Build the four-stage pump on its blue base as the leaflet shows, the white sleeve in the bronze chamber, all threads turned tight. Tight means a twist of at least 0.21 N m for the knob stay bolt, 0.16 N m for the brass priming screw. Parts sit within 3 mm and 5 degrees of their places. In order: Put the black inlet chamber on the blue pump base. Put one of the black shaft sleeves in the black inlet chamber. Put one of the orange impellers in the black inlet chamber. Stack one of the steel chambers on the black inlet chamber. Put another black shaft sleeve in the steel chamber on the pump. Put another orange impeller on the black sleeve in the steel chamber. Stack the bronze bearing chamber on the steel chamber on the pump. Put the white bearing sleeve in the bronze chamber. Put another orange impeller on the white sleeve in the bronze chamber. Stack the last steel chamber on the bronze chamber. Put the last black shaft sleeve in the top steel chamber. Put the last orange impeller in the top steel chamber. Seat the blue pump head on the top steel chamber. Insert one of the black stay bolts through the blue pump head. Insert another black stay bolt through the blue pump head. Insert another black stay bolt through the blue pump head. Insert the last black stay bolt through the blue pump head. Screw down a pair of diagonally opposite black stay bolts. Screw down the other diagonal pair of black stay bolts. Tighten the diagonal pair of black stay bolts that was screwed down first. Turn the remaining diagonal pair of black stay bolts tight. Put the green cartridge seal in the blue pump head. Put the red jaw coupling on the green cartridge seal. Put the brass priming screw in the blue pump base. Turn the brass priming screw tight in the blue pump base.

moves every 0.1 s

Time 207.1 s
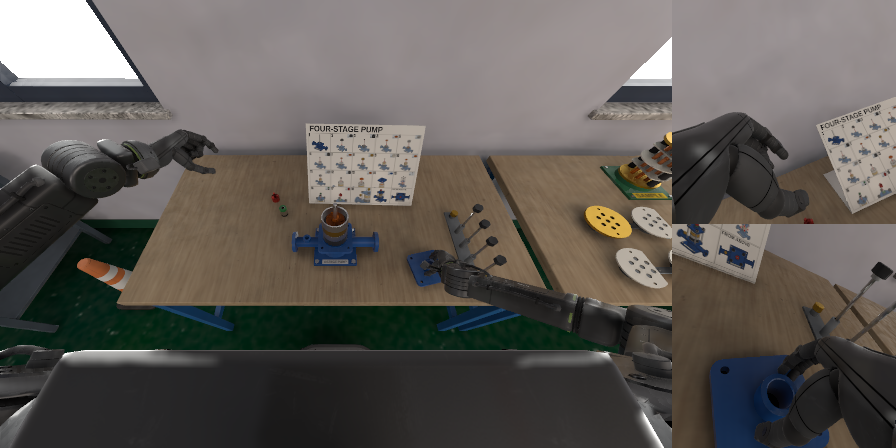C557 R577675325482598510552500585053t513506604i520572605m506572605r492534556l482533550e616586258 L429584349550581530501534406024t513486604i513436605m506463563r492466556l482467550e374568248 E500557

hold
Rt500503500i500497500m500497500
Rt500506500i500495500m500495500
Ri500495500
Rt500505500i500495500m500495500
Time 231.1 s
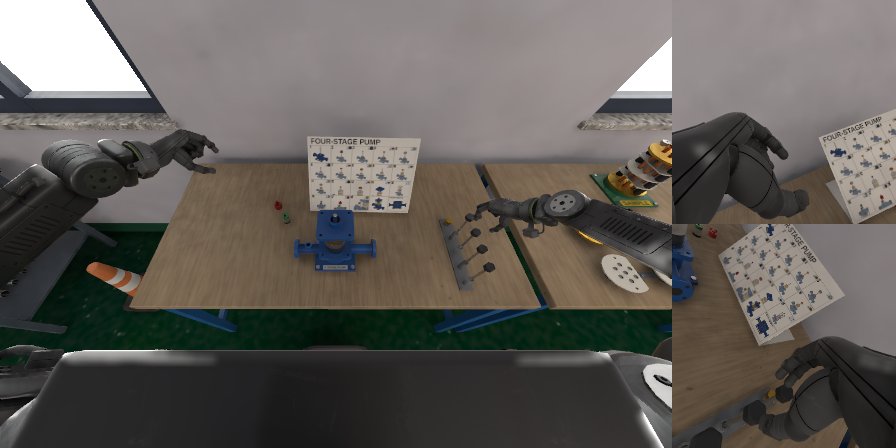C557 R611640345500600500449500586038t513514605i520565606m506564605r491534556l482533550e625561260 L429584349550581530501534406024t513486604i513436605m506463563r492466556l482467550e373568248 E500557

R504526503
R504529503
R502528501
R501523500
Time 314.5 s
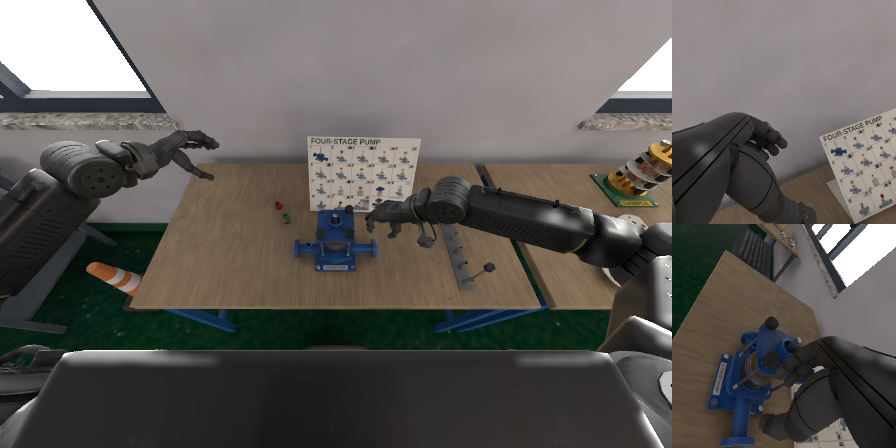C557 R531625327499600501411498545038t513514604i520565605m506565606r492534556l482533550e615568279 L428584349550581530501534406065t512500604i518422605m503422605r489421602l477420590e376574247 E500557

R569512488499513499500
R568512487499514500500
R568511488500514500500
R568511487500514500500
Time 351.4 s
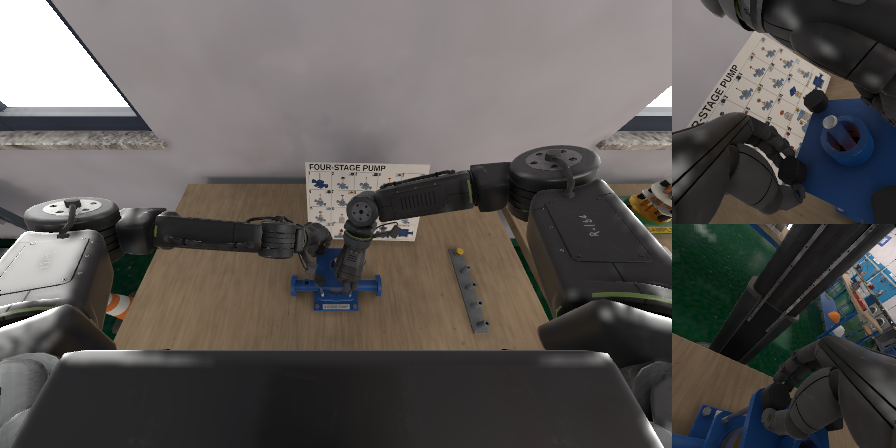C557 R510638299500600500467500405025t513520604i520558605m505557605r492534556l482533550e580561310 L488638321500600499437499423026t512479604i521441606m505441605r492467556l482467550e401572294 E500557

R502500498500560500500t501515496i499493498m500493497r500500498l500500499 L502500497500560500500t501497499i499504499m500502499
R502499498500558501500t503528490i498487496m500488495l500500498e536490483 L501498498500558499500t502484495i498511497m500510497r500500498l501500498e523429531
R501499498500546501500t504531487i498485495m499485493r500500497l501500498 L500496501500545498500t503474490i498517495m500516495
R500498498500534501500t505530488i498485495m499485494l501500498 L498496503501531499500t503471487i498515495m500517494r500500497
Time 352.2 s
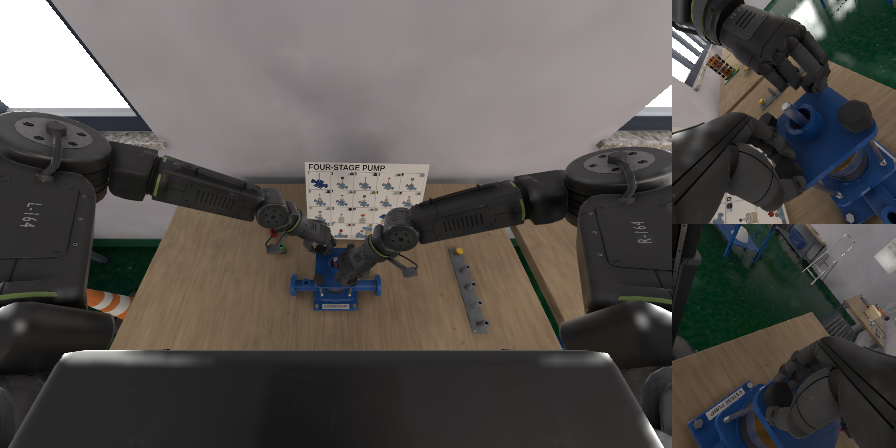C557 R510638300500600500405500468020t511523604i519556605m504556605r492534551l483533546e594557303 L487638321499600500400499502019t517475603i520445605m505442605r492467552l483467547e409549305 E500557

R499499497499544500500t505514496i500492498m501492497r500500498 L500497502500544499500t495487496i499508498m500509497r500500498
R500500497500556500500t504513497i499493499m500493498r500501498l500500498 L500497502500556499500t493491497i499507498m500507497r500500498l500500498
R500499497501564500500t505512497i499495499m500494498r500501498l500501498 L501497502500564499500t493494498i499506499m500507498r500500498e533523513
R500499498502568501500t506511498i499496499m500494498 L501497501500567499500t493494498i499505499m500506498r500499498l500499498
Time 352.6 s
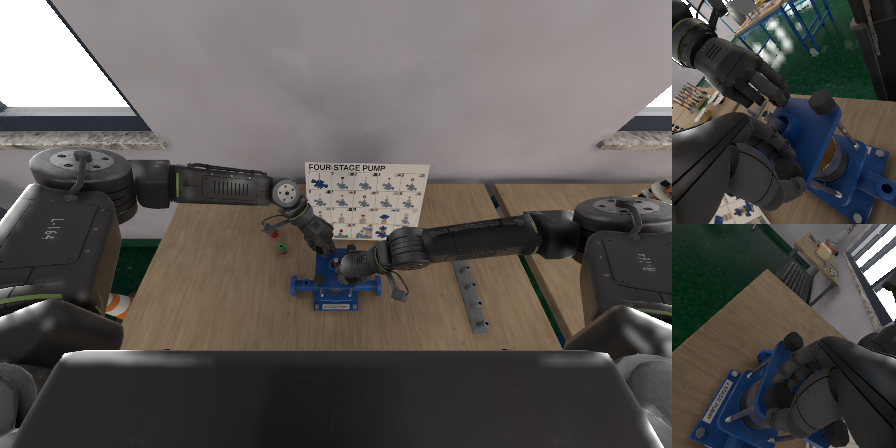C557 R510638299502600499403502522021t510522604i520555605m505556605r492534549l482533544e603572292 L487639321499600500417499555020t515475604i521444605m505441605r492467550l482467545e412560305 E500557

R500499499502571501500t506509498m500495498r500501498e491558471 L502497501499568499500m500508498e554503521
R501499499502560502500m500493498l500501499 L502497501499557499500t496493498m500508497r500499499e551495518
R500498499502538501500t504509498 L502497500499536499500t497491497r500499499l500499499
R500499498t503512497i499493498m500492497r500501499 L502497500500517500500m500508497
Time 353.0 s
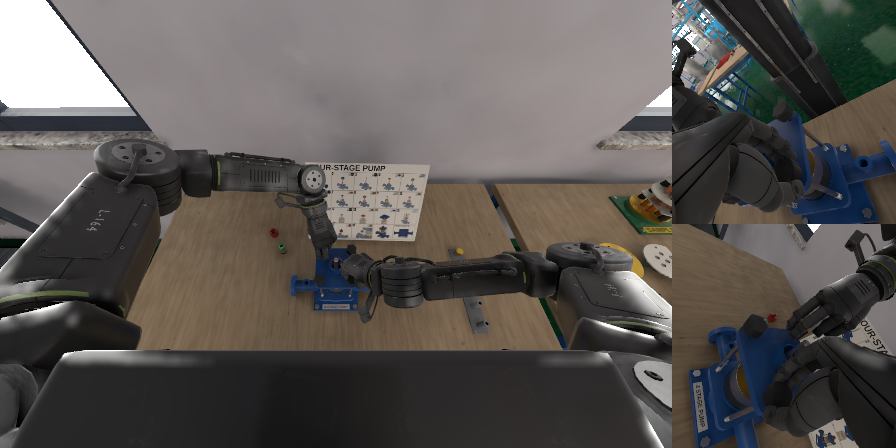C557 R510638299500600499439501579021t513522604i520557605m505557605r492535547l482535543e600588284 L487639321500600500468500595021t513476604i521444605m505441606r492466548l482466543e427560311 E500557

Rt502513497i499492498m500491497
Lt498490497i499505498r499499499l500499500
Lt498489497i499506498m500509497
R500499498500497500500t502510498i499494499m500494498 L502497499500497499500t498492498i499504499m500507498
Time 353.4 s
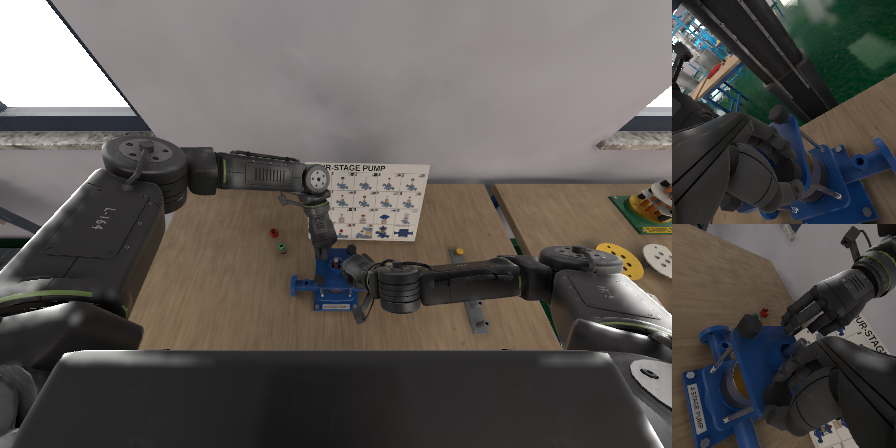C557 R510638299500600500442500582021t513523604i520556605m505556605r492536547l482535542e599589284 L487639321499600500473500596021t513476604i521445605m506441606r491465547l482465543e428560311 E500557

R500499498500478500500t501503499i500498499m500498499 L502497499500478499500t499497499i500501500m500502499r501500500
R500500498500457500500t500499500i500501500m500501500e517463512 L502498499500457499500t500501500i500499500m500499500l500501500e468496491
R500500498499440500500t500498500i500501500 L501498499500441499500t500501500i500499500m500499500
R500499498499434500500t500498500i500502500m500502500 L500498499500435499500t500501500i500498500m500498500r500501500e455487484
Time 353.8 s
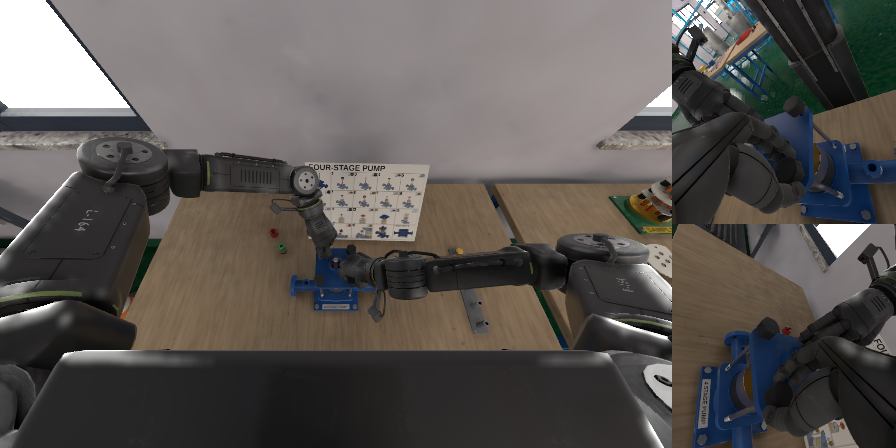C557 R509639299501600500416501554024t513522604i520558605m504559606r492536547l482535542e603580287 L487638321499600500439499579024t512478604i521442605m506440606r492465547l481465543e420559309 E500557

R500498499499436501500t500497500i500502500m500501500 L499498499500436499500t500502500i499498500m500497500
R500497500499440502500t500496500i500504500m500503499 L500498499500439499500t500504500i499496500m500496500e475472491
R501497503500452502500 L500498498500450499500t500503500m500498500
R501497505500467501500r500500501l500500501 L500498498500465498500
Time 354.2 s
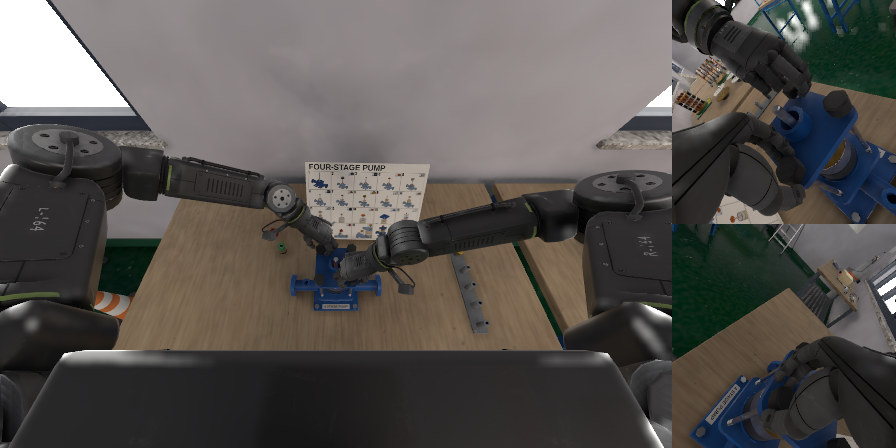C557 R510638298500600500401500486031t513518604i520561605m504562605r492536547l482535542e598559300 L487638321499600500402499521031t512481604i521439606m506436606r492466547l481466543e411550306 E500557

R501498504500479500500t499498500m501501500r500499503l500499504 L501498498500478499500t500502500i500498500r500500503l500500502
R500499500500485500500r500498506l500499503 L501499498500485499500i500499500r500501503l501501503
R500499498500487500500r500499504l501499505e496507501 L501499498500488500500t500502501r500501506l501501505
R500500498500488500500 L501499497499489500500l500500503e516481506
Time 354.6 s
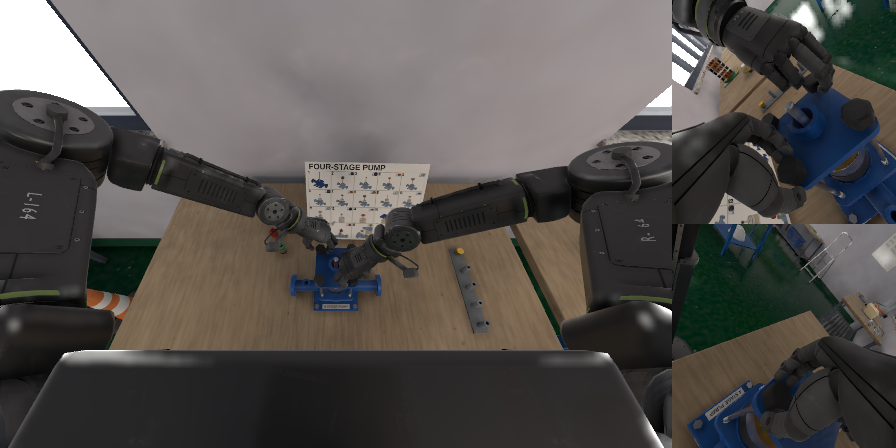C557 R510637299500600500406500465033t513516604i520562605m505563605r492534551l482534546e594555303 L487637321500600500400500499033t512483604i520437606m506437606r492467551l482467546e414542307 E500557

R500500498500488500500r500500502l500499503 L501499494498490500500l500500503e500500500
R500500499500488500500l500499502 L500500497500489500500t500501500r500500502e480520492
R499499499500488500500l500500501 L499500499501487500500r499499502l501501502
R498499499500488500500r500500502l500500501 L498500502502486500500
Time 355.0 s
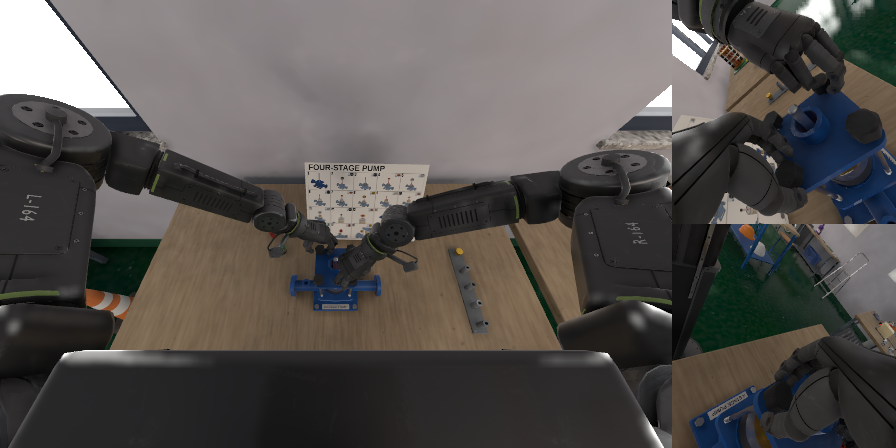C557 R510638299500600500412500452033t513516604i520562605m505563605r492534553l482533549e592558303 L487638320500600499401500487034t512484605i520437606m506437606r492467554l482467549e410545305 E500557

R499499498500488500500 L498500501501486500500l500500501
R500500499500478500500 L500500499501478500500l500500501e473543479
R501500499500461500500r500500501 L501500498500461501500
R500500499500445500500t500505500i500495500m500496500 L500500499501445501500t500495500i499506500m499506500
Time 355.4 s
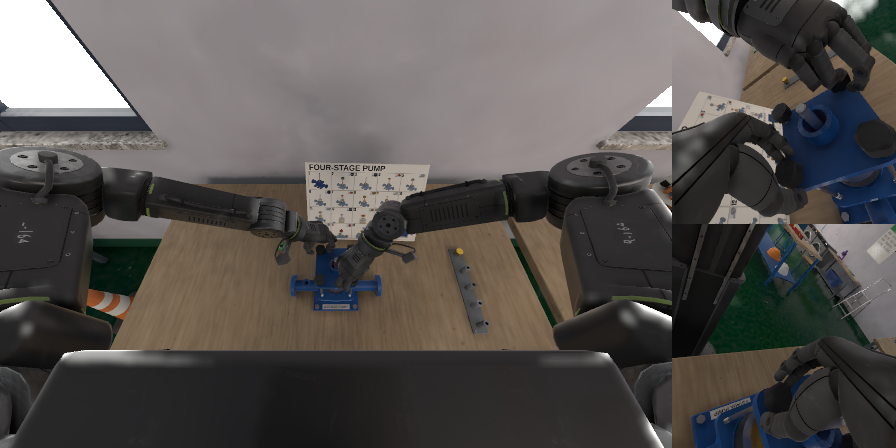C557 R510638299500600500426500433033t513516604i520562605m505563605r492534555l482533550e589560305 L488638320499600498407499463035t512484605i520437606m506437606r491466555l482467550e402559299 E500557

R499499499500436500500e453506521 L498498502502435500500
R498499499i500495500m500496500 Lt500495500i500506500m500506500
R499499499500497499500t500501500i500496500m500496500 L499498501502495499500i500502500m500502499
R500499499500536499500t500504499i500498499m500499499 L501500498501535500500t501494498i499505498m500504498r500500499l500500499
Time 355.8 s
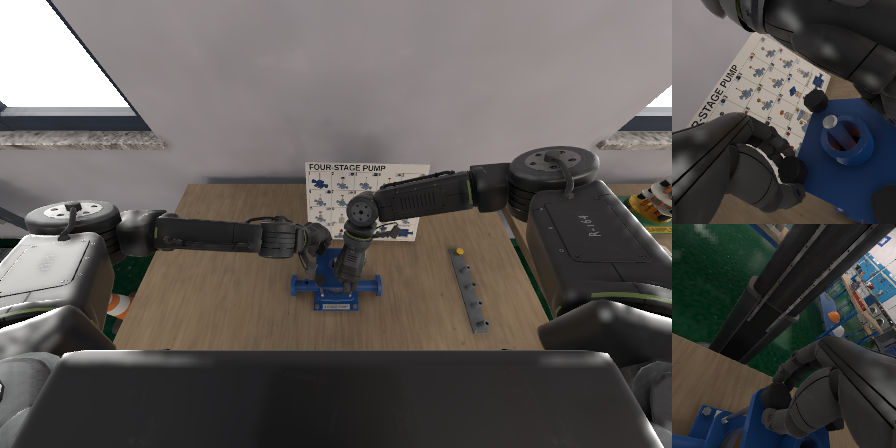C557 R510638299500600500468500405025t513520604i520557606m505558605r492534555l482533550e580562310 L488638321500600499438499422025t512479605i520441606m505442606r491466556l482467550e401574293 E500557

R502500498500559499500t501517496i499492498m500494498r500500498l501500499e541494482 L502500497500559500500t502486496i499509497m500507497r500500497l500500498e504445521
R502499498500561501500t503527491i498488496m500490496l501500498 L502499497500562499500t502482495i499511497m500509497l501500498
R501499498500554501500t505529488i498485495m499488495r500500497 L500497499500553498500t503480493i499513497m500511496l501500498e527437531
R501498497500545501500t506526490m499489496l501500498 L499497501501543499500t505478492i498513497m500512496r500500498l501500498
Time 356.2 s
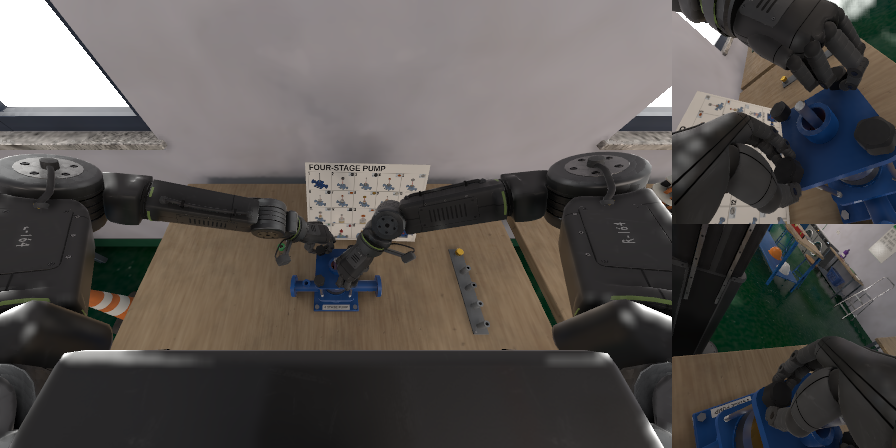C557 R510638299501600500418501443020t511524604i520557605m505556604r492534553l483533548e591559303 L488639320499600499403499477021t510476604i521443605m505443605r491466553l482467548e404556300 E500557

R500498496500540501500t505523491r500500498l500500498e521498487 L499497501501538499500t506480493i498511497r500500498
R500498495500544501500t505520494i497487497m500490497r500500498e527521475 L500498500500543500500t504482494m500511496r500500498l500500498
R499499495500553500500t506516495i497489497m501492498r500500498l500500498e532543463 L500498499499553499500t502486496i498510497m500508497r500500498l500500498
R499499496500562500500t506514496i498491498m501494498r500500498 L500498498499561499500t500489496i498509497m500507497r500500498
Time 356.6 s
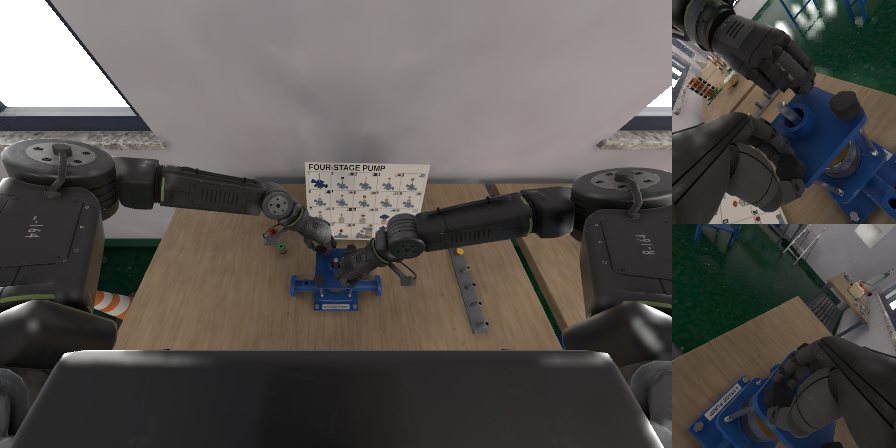C557 R510638299501600500401501490020t509523604i520556605m504556605r492534551l482533546e599564297 L487638321498600500403498525020t514475604i521442606m505443605r492466551l482467546e408557303 E500557

R500499497501567501500t507511497i499493498m501495498r499500498l500501498 L500497498499566499500t499491498i498508498m500506498r500500498l500499498e537521515
R500499497502570501500t508508498i499494498m501497499r499500498 L500497497499568499500t499492498i498509498r500499498
R500499498502569501500t507506499i499495499m500497499e488554475 L500497497499567499500e554501521
R499498498502540502500t502503500i499497500m500498500r501500500 L499497498500537499500t501496499i500504499m500503499r500500499e535494514
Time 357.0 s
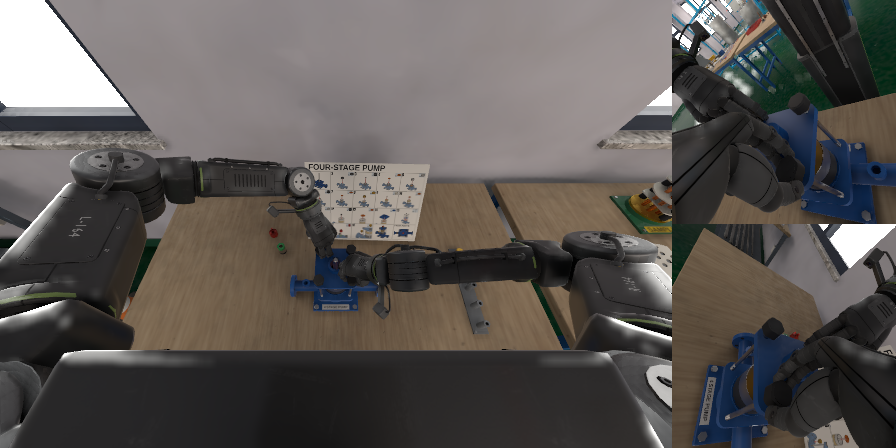C557 R510638298501600499421502561022t513523604i520558605m505558605r491534549l482534544e602583285 L487638321500600500447500585021t513477604i520442605m504443605r492466548l482466544e420562308 E500557

R499499498501496501500t496499500i500499500m500499500r501500501l500499501 L499498499500495500500t501499499i501499500m500499500r500501501l500501501
R499500498501458500500t495499500i500500499m500500499e510463516 L498499499500458501500t501499499i501497500m500498500e471491491
R499500498500439500500t497498499i500501499m500501499 L498499499500439501500t501500499i500497500m500498500
R499499499500436501500t499497500i500501500 L498499499500435500500t501501500i500496500m500497500e458484484
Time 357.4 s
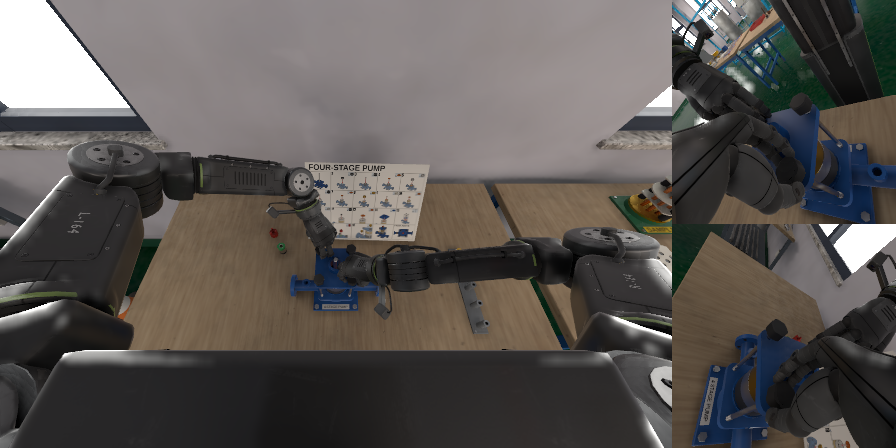C557 R509639298502600500409502541025t510522604i520558605m505560605r492534550l482533545e603577288 L487638321499600500430499571025t513478604i521440605m504441605r492467549l482467545e417559308 E500557

R500497500499439502500t500496500i500504500m500502500 L499498499500437499500t501503500i500496500m500496500
R500496503499447502500t501495500i500504500m500504500r500500502l501500501 L500498498501444499500i500498500e482468494
R501497504500461501500t502496501l501500503 L501498498500458498500t500503500
R500498504501474501500m500501500r499500502 L501498498500472498500t499503501r500500503l500500502
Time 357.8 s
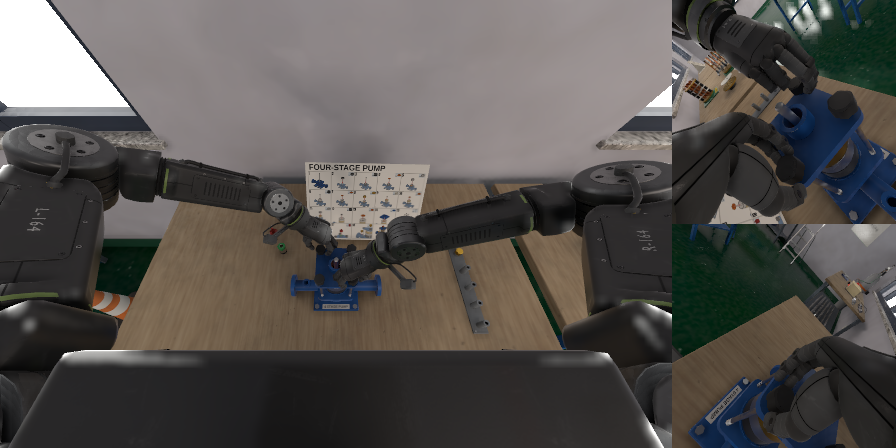C557 R510638299500600500402500479033t510517604i520562605m505563605r492534551l482533546e596558301 L487638321498600500401498514031t514481604i521437605m504437605r492467549l482467545e410550305 E500557

R500499501500482500500t502499500r499500502l500499502e492498506 L502498498500481498500m501500500l500500503e513473506
R500499499500484500500l500500502 L501499497500484499500t499502501i499500500
R501499498500485500500t501500500m501500501r500500502 L503499493498487499500r500500502l500500502e504489502
R501499499500485500500e499505501 L501499496499486500500r500500502e481520490
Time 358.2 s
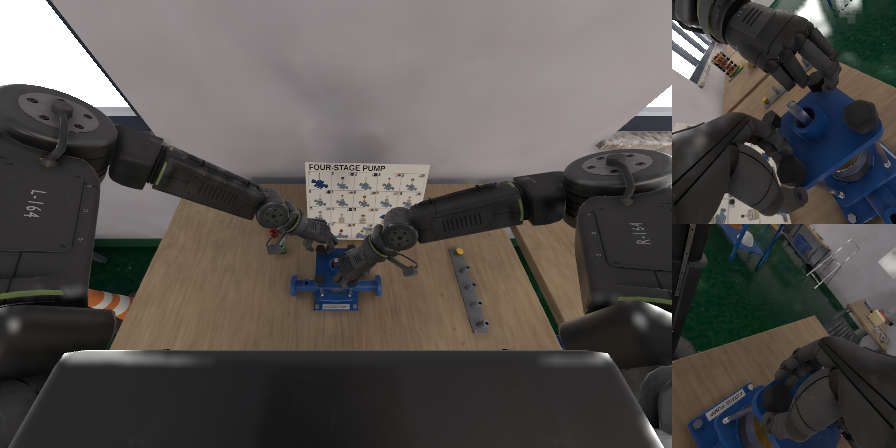C557 R510638299500600500408500460034t512516604i520563605m505563605r492534553l482533549e594557303 L488638321500600499400500494034t513484605i520437605m505437605r492467553l481467548e415541307 E500557

R499499499500485500500r500500502l500500501 L499499498500485500500l501500501e467537483
R498499499500485500500 L497499502502483501500r500500502l501500501
R498500499500480500500 L498500500502479500500l501500501e472543479
R500500499500465499500 L500500499501465501500l500500501
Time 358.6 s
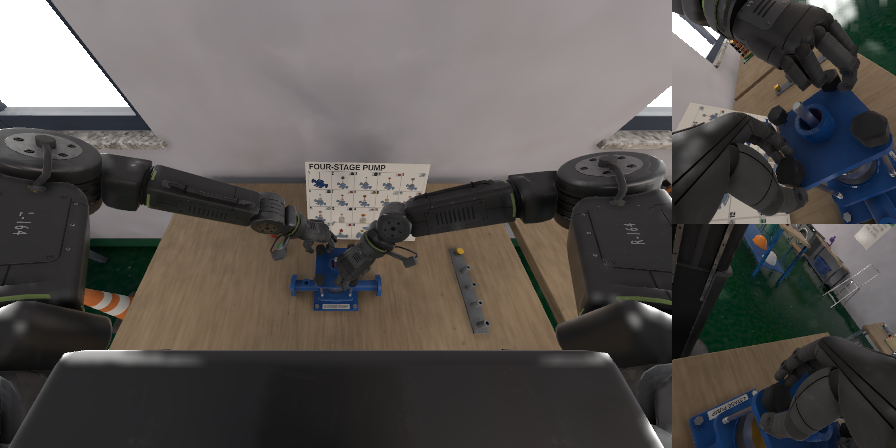C557 R510638299500600500417500444034t512516605i520563605m506563606r492534555l482533550e592559304 L488638320500600499403499476034t513484605i520437605m505437605r492467555l482467549e405553302 E500557

R500500499500449499500t500504500i500496500m500495500 L500500499501449501500t500496500i500504500m500504500l500500501
R499499499500437500500t500505500i500495500m500494500e454507521 L499499502501436500500t500495500i500505500m500505500
R499499499499446500500t500505500 L499498503502444499500t500494500i500505500m500505500
R499499499499484500500t500505500i500495500m500496500 L499498501502482498500i500505500m500501500
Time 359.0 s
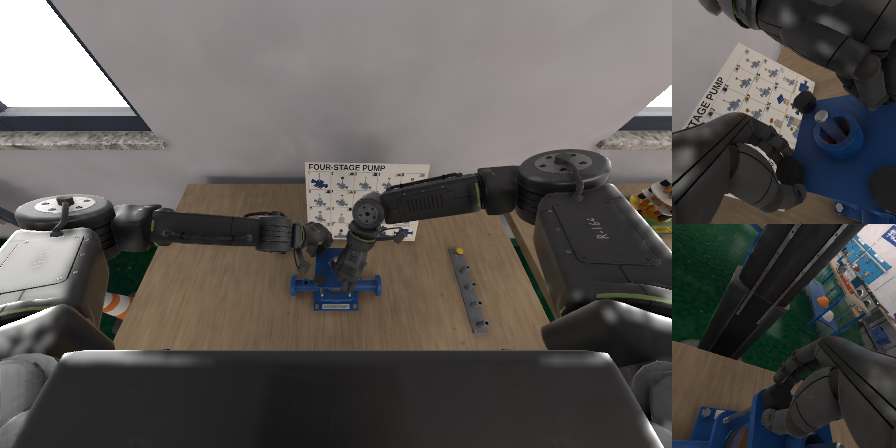C557 R510638299499600500465500406026t512520605i520558605m506558606r492534555l482533550e580562309 L487638321499600498434498425026t513479605i520441605m505441605r492467555l482467550e400573293 E500557

R500500499500525499500t501505499i500498500m499498499 L500500499501524499500t500495499i500503499m500502499r500499500
R502500498501554499500t501515496i499495498m499494497r500500498l500501498e538495483 L501501497501554500500t501486496i499507498m500506498r500499498l500500498e499453517
R502499498500562500500t502520493i499493497m499492496l501500498 L502499497500563500500t502480492i499511496m499510496r500500497
R502499498500557501500t503518494m500493497r500500497 L501497499500557499500t502481493i499512497l501500498e523434532
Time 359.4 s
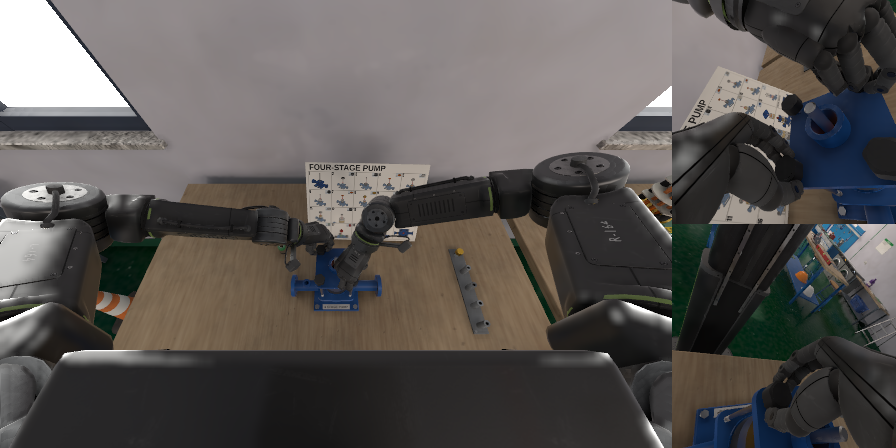C557 R510638299501600501431501428021t511522604i520557605m505556604r492534554l482533549e588561305 L488639320499600499410498457021t512475604i520442605m505442605r492466554l482467549e401563296 E500557

R501499497500549501500t505519494i499490498m500491497l501500498 L499497502501546499500t504480493i499513497m500513496r500500498l501499498e522462522
R501498496500543501500t505520493i498488497m500489496r500500498e522497486 L500497502501540499500t505478492m501513495r500500498
R500498495500546501500r500500498l500500498e528519475 L500497500501544499500t503479493m500512496r500500498l500500498
R499499495500553501500t505518494m500489496r500500498l500500498e532541463 L500497499500553499500t500482494i498512497m500510496r500500498l500500498
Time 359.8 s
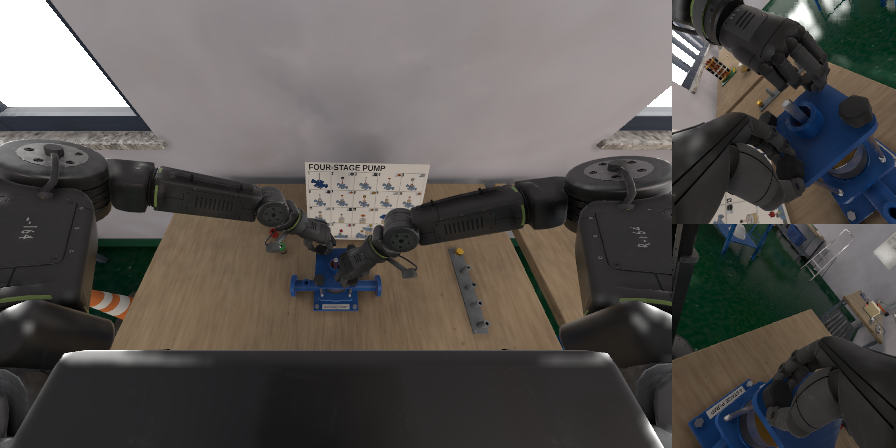C557 R510638299501600500404501474020t510523604i520557605m505556605r492534551l483533547e596560300 L487639321498600500400498508020t515475604i521441606m505443605r492466551l482466547e406555302 E500557

R500499496500561501500t506517495i499490497m500491497r500500498 L501497498499561499500t499486495i498511497m500509497r500500498
R500499496501567501500t507516496i499492498m500492498r500500498l500500498 L501497498499566499500t498489496i498510497m500508497r500500498l500500498
R500498497501570501500t508514496i499493498m500493498r500501498l500501498 L501497498499568499500t498491497i498509498m500507498r500499498e547513519
R500498497502571501500t508512497i499493498m500493498e489554474 L500497498499569499500t498491498i498508498l500499498e556499523
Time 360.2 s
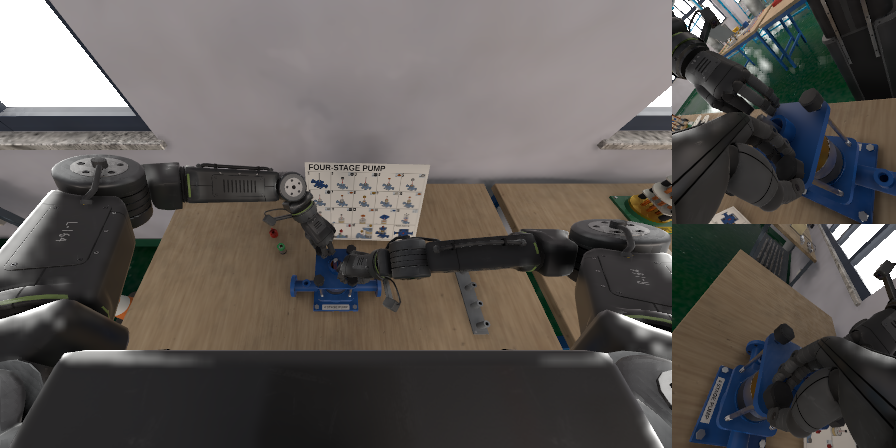C557 R510638299502600499410502543020t509523604i520557605m505556605r492534549l482533544e603579286 L487639321500600501430499571021t514476604i521442605m505443605r492466549l482466544e415563305 E500557

R499498497502557502500t508511497i499493498m500494498 L500497498499556500500e552489520
R499498497502536502500t506510498r500501499l500501499 L499497498500534501500t500489497r500499499
Rm500493498 L499497499500515501500t500489497
Rt504511497
